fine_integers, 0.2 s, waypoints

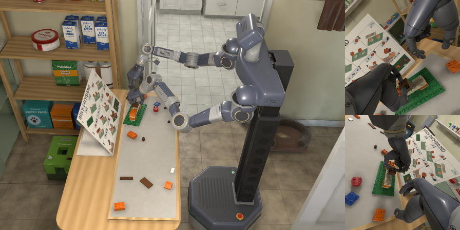R 616 -241 968, 0 1 -100, 58 82 0, 42, tips 15 18 124, 24 75 126, 7 75 126, -10 40 66, -21 39 59. L 614 -110 944, 0 0 -100, -98 20 0, 8, tips 18 -31 106, 18 -62 108, 6 -45 62, -10 -43 56, -22 -42 51. Base. Camera 439 1408 2253, -2 -74 -67, -100 -1 4
61587,-24095,96763,-9499,-29899,-97,4234,1475,1795,12411,2353,7529,12561,666,7531,12565,-967,4004,6569,-2150,3874,5915,61444,-10965,94376,-19876,24326,-8,831,1785,-3055,10639,1823,-6225,10787,605,-4547,6242,-1000,-4308,5561,-2192,-4219,5071,0,0,0

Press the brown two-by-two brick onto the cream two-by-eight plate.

61606,-24007,96802,-9498,-29902,-73,4218,1498,1774,12407,2351,7535,12559,663,7525,12568,-970,4005,6524,-2087,3887,5755,61444,-10965,93376,-19885,24383,5,0,1821,-3335,10412,1909,-5716,10546,607,-4468,6324,-1013,-4337,5550,-2155,-4218,5064,-34,41,1
